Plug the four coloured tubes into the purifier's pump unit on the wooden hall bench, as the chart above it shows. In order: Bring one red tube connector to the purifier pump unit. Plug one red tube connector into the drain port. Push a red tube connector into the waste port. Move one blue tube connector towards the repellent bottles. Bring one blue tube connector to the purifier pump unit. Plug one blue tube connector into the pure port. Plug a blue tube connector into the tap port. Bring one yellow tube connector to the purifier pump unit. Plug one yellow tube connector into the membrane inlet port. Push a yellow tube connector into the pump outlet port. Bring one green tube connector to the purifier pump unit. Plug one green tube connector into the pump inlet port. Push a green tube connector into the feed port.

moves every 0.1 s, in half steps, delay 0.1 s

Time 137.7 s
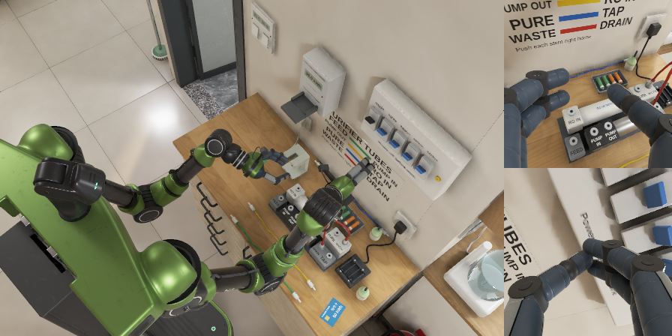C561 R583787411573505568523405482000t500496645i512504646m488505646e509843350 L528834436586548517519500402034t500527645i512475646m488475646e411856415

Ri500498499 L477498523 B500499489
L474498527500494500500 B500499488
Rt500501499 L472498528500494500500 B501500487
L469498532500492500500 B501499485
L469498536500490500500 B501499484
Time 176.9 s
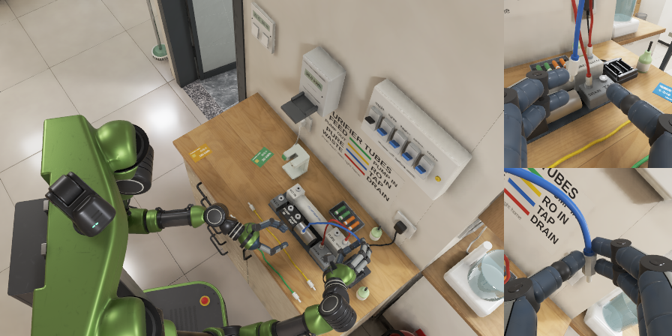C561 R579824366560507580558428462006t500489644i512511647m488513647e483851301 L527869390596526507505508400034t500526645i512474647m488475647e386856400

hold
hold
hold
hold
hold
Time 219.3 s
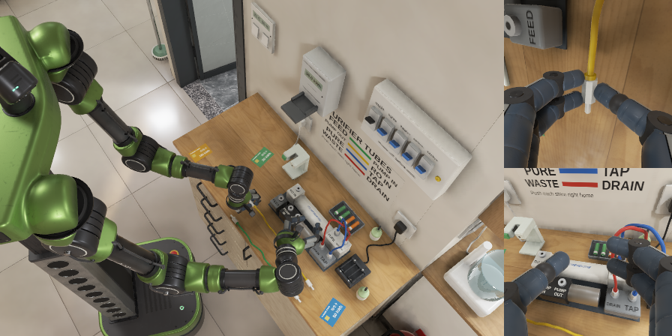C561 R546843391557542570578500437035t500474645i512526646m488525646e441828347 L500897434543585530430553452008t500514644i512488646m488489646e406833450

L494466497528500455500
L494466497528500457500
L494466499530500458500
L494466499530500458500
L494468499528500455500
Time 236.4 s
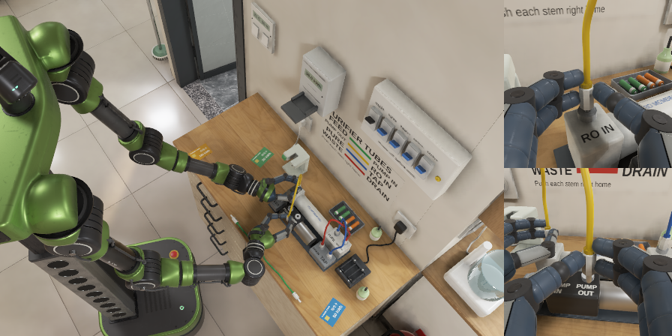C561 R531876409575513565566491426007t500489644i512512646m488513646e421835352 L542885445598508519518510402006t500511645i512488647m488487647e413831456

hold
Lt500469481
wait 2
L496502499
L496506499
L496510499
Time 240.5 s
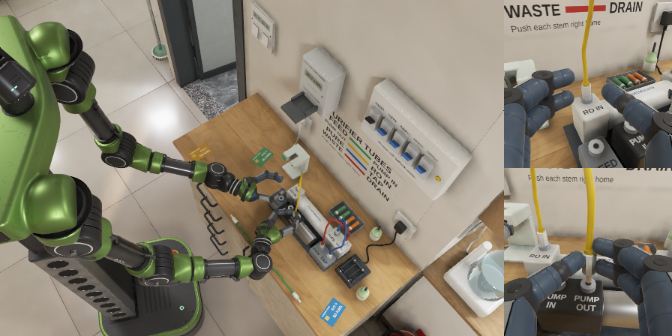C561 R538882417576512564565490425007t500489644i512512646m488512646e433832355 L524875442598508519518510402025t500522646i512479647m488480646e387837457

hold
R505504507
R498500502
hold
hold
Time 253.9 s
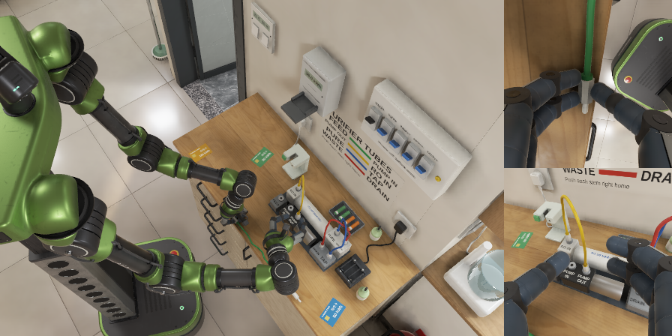C561 R534847395544542579587500451035t500474645i512526647m488525647e438830348 L484906422510599508420513441008t500511644i512486646m488486646e410831449

L492464497530500460500
L494464497530500460500
L494466497530500460500
L496466497530500460500
L494466497528500459500
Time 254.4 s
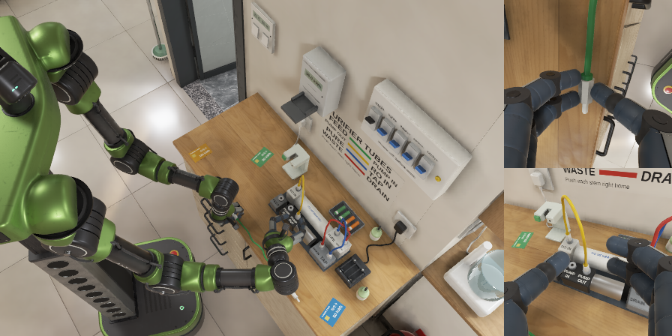C561 R534847395544542579587500451035t500474645i512526647m488525647e438830348 L484899422536589528428545447008t500511644i512485646m488486646e397835450

L494466499528500459500
L494466499530500460500
L494468499530500460500
L494468499530500460500
L494468497530500460500
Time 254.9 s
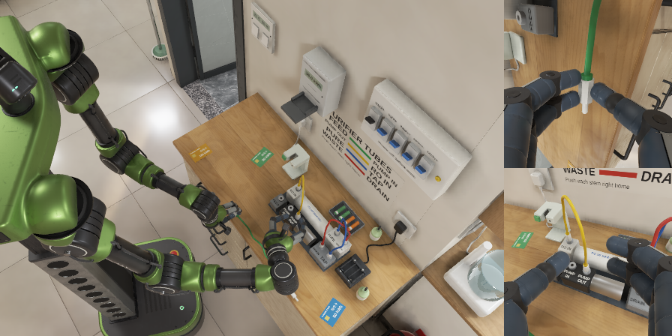C561 R534847395544542579587500451035t500474645i512526647m488525647e438830348 L484892422558569544445573459008t500511644i512485647m488486646e389836451

L496468497530500458500
L496468497530500458500
L496470499530502460500
L496470499528502459500t500478488i500521490m500522490
L496470499522504459500
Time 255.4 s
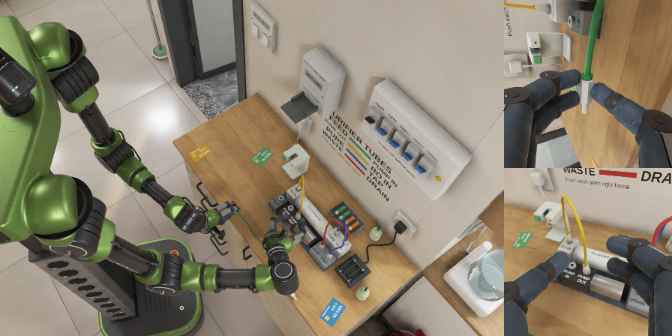C561 R534847395544542579587500451035t500474645i512526647m488525647e438830348 L484885422573540555468592477008t500511644i512485647m488486646e385837452

L496470501514508455500
L494470501508514455500
L494466503502520456500
L494448501495520459500
L495424503491518464500
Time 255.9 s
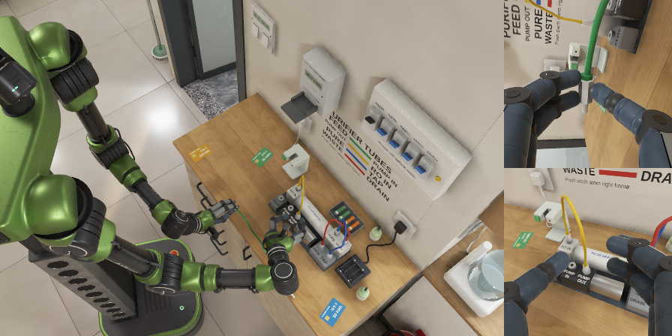C561 R534847395544542579587500451035t500474645i512526647m488525647e438830348 L484878421586513550494598483008t500511644i512486646m488486646e378837458

L496396501486512472500
L498374502485506480500
L498360502484500486500
L499356504483496490500
L504364513479500489500
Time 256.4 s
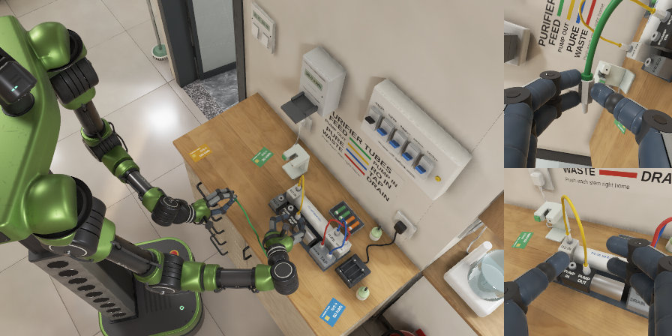C561 R534847395544542579587500451035t500474645i512526647m488525647e438830348 L484854422589506545507596473008t500511644i512486646m488486646e373837464

L510376528474506486500
L523398556470512484500
L535418582468514482500
L544436605466516479500
L551446618465516477500
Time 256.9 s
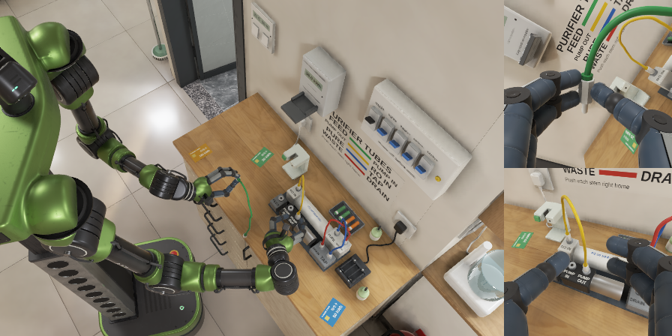C561 R534847395544542579587500451035t500474645i512526647m488525647e438830348 L490835432593506537513588454008t500511644i512486646m488486646e366836467

L554452624465516477500
R494502501 L555454629465516477500
R468528512505494495500 L557454631467516477500
R440556526510490489500 L554456624467514477500t500478489
R414580537512486485500 L538466592476510483500
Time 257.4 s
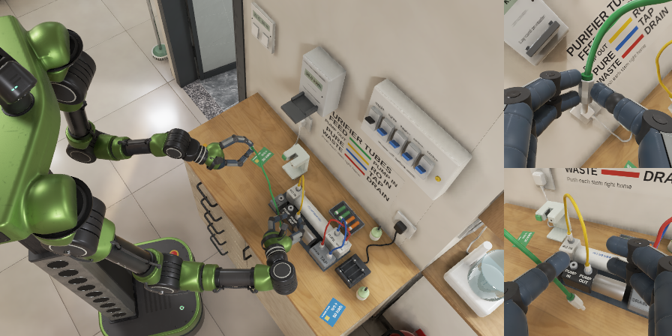C561 R530850397543540581589499453035t500474645i512526647m488525647e435831348 L501826457597501526517572433008t500511644i512486646m488486646e361835459

R404588541514484484500 L519476553485506488500
R400592541515482482500
R404588539514484484500
R429564529510488487500 L498498502
R459536517
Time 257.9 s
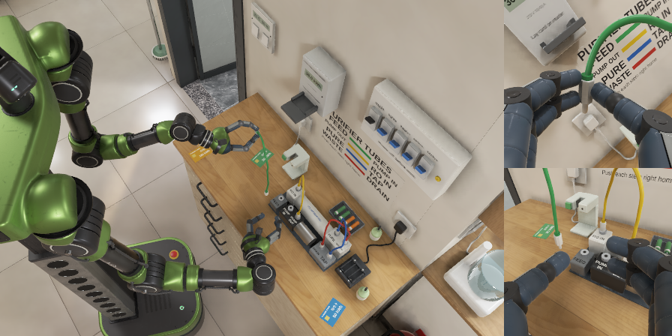C561 R512867405538527588592493463035t500474645i512526647m488525647e422835350 L504823463597497523519567428008t500511644i512486646m488486646e363836457

hold
hold
hold
hold
hold
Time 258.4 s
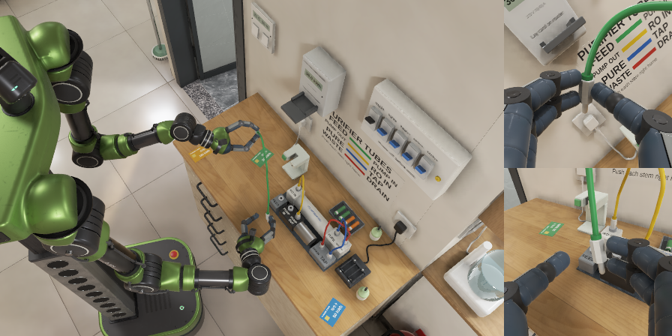C561 R510869406537526589593492464035t500474645i512526647m488525647e421835350 L504824463597497523519567428008t500511644i512486646m488486646e363836457

hold
R498498498 L496498499
L496498499
R498498498
hold
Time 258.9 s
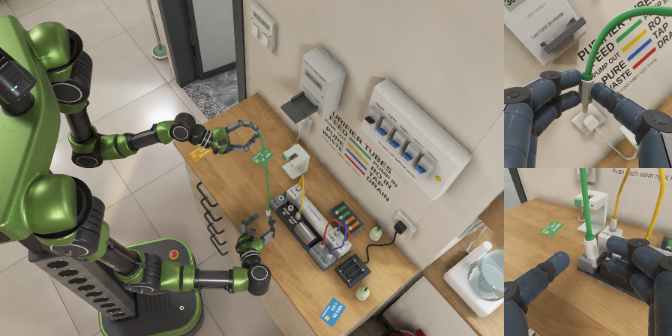C561 R510869405537526589593492464035t500474645i512526647m488525647e421835350 L504824463597497523519567428008t500511644i512486646m488486646e363836457

L496498499
hold
hold
hold
hold
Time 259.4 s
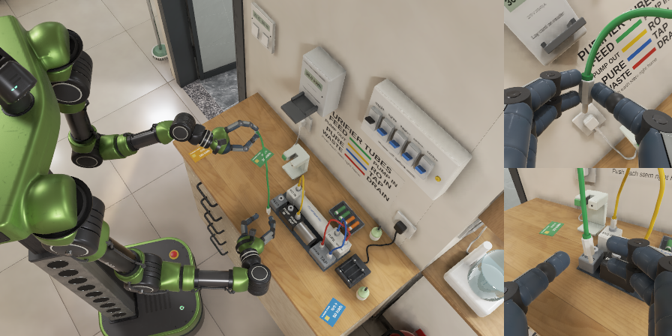C561 R510869405537526589593492464035t500474645i512526647m488525647e421835350 L504823463597497523519567428008t500511644i512486646m488486646e363836457

hold
hold
Lt500479490i500522490m500523489
hold
hold
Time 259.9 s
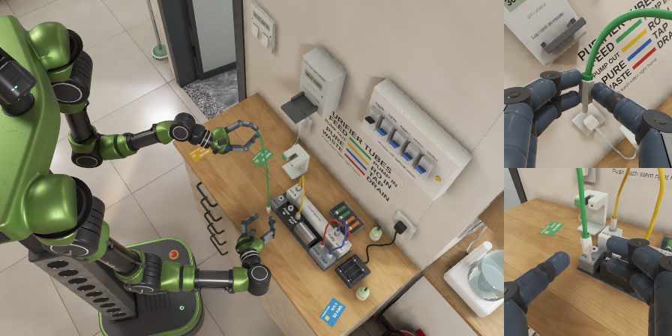C561 R510869405537526589593492464035t500474645i512526647m488525647e421835350 L504823463597497523519567428008t500512645i512486646m488487646e363836457

hold
hold
hold
hold
R503508525496500497500
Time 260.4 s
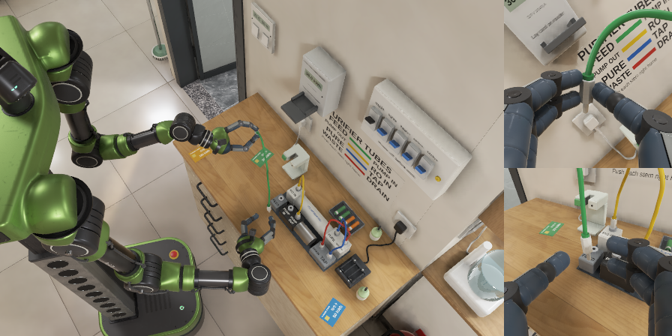C561 R510869405537526589593492464035t500474645i512526647m488525647e421835350 L504823463597497523519567428008t500512645i512487646m488487646e363836457

R508516547492500497500
R512522562490498497500
R514520562492498497500
R515518556
R514516546
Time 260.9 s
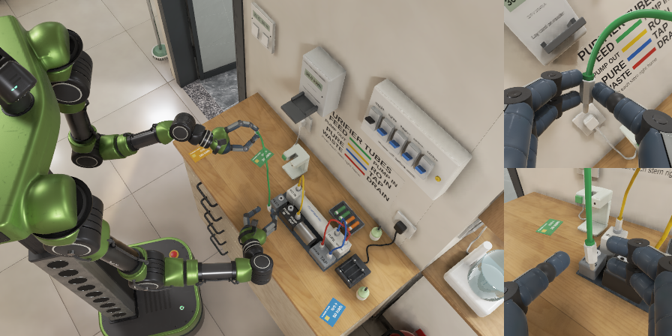C561 R513873415537530588593489465035t500474645i512526647m488525647e425834352 L504824463597497523519567428008t500512645i512487646m488487646e363836457

R510508532
hold
R499500506
hold
Lt500477488i500520490m500522489
hold
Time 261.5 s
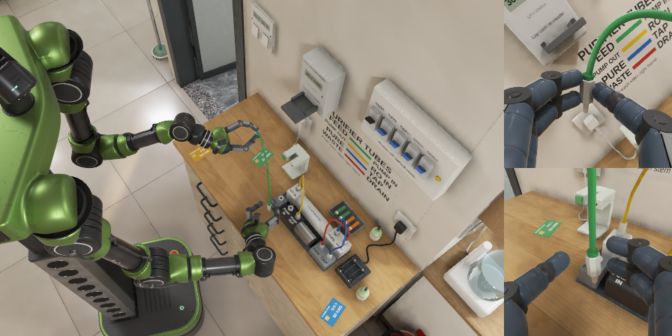C561 R514874419537530588593488465035t500474645i512526647m488525647e427834353 L504823463597497523519567428008t500512645i512487646m488487646e363836457

hold
hold
hold
hold
hold
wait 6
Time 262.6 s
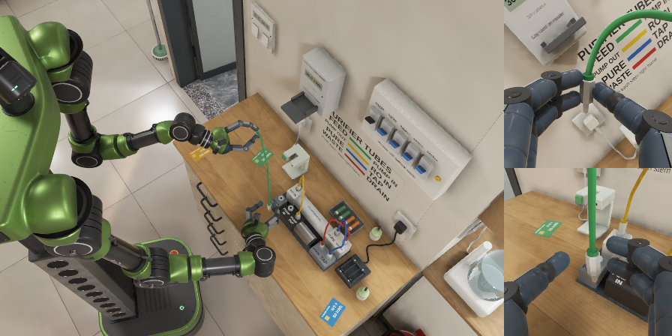C561 R514874419537530588593488465035t500474645i512526647m488525647e427834353 L504823463597497523519567428008t500512645i512487646m488487646e363836457

hold
R502502500t500505500i500494500m500494500
R506506501
Rt500505500m500494500
R504502499t500505500i500494500m500494500
Rt500505500i500494500m500494500
Rt500505500i500494500m500494500
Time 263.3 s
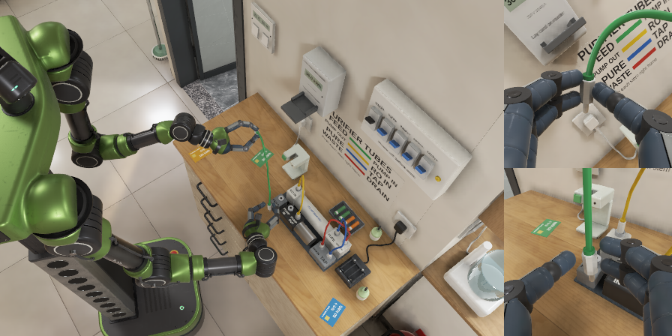C561 R515875419537530588593488465019t500481645i512517647m488517647e428833353 L504824463597497523519567428008t500512645i512487646m488487646e363836457

Rt500505500i500494500m500494500
Rt500505500i500494500m500494500
Rt500505500i500494500m500493499
Rt500501500i500498500m500497499
Rt500513494i500490495m500489495
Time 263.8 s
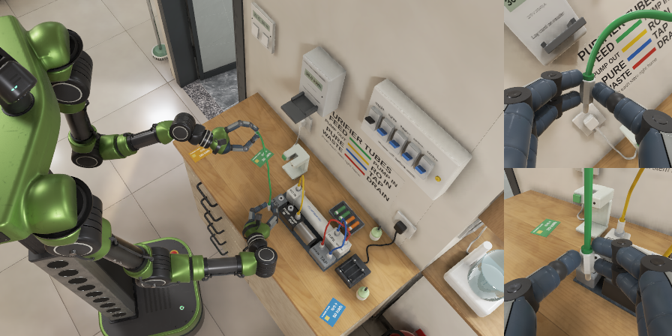C561 R515875419537530588593488465010t500485646i512512648m488512648e428833353 L504823463597497523519567428008t500512645i512487646m488487646e363836457

Rt500525486i500481490m500481490
Rt500532479i500475486m500474486
Rt500532480i500474486m500473485
Rt500530482m500473486
hold
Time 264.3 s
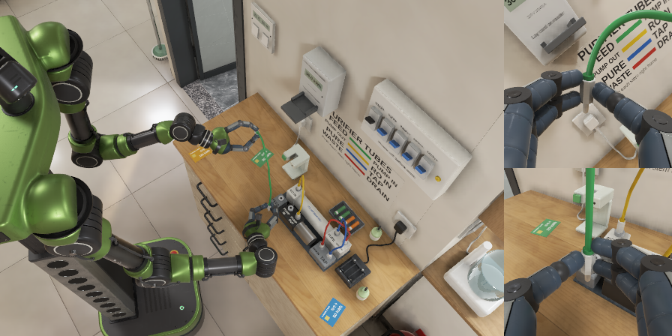C561 R515875419537530588593488465006t500488644i512511647m488511647e428833353 L504823463597497523519567428008t500512645i512487646m488487646e363836457

hold
Rt500524487i500478489m500478489
Rt500521489i500481491m500480490
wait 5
R502500502503516496500 L499530490488500498500
R508502503505530495500 L499562480478502495500
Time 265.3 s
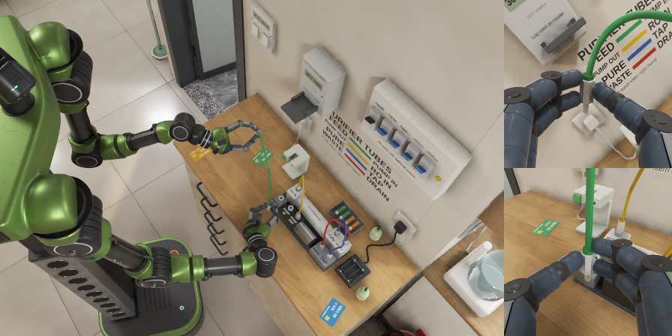C561 R516875419538529588592488464006t500488644i512511647m488511647e428833353 L504824463597497523519566427008t500512645i512487646m488487646e363836457

R510504503507540495500 L498590471469502494500
R510502501507544493500 L496598469465504493500
R512502502507546493500t500525487i500478489m500478489 L496602469465502493500
R512502502509546493500t500527485i500476488m500475488 L498602471465502493500
R514502502509548493500t500530482i500473486m500473486 L498604471465502493500
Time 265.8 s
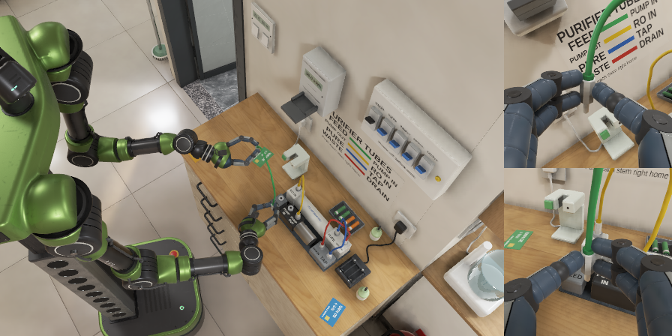C561 R519876420563524574577487438006t500488644i512511647m488511647e416836352 L504843457598498522520547414008t500512645i512487646m488487646e360835457

R514504502509546493500 L498604471464504495500
R516506504507544495500 L498604471464504495500
R521510507507540495500 L498602471464502495500
R532518516505530497500 L498602469462502495500
R545526524505522497500t500528484i500475487m500475487 L498602471462502495500
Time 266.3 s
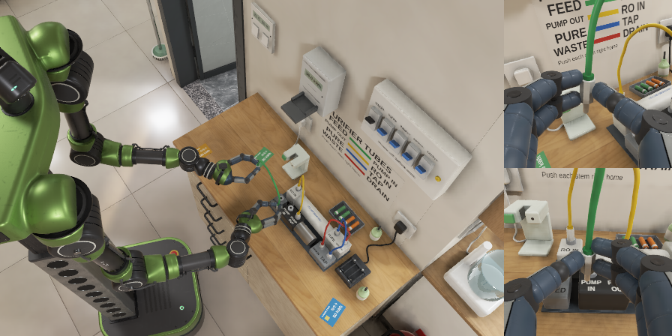C561 R524877421582518554556488418006t500488644i512511647m488511647e410837352 L504864451598499520520523405008t500512645i512487646m488487646e363836458

R558534532t500525487i500478489m500477489 L500602472463502493500
R562538537t500521489i500481491m500480490 L500596474467502493500
R547528529 L500568484475500495500
R524516515 L497538492
L496512497494500499500
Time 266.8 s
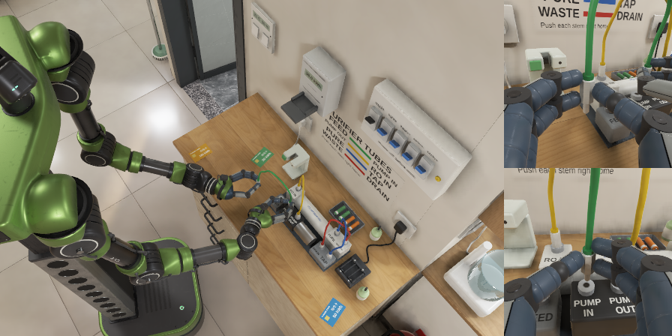C561 R534883427585516550552489415006t500488644i512512647m488511647e422835357 L505881446598500519519503402008t500512645i512487646m488487646e372837458

hold
hold
hold
L500500500
hold
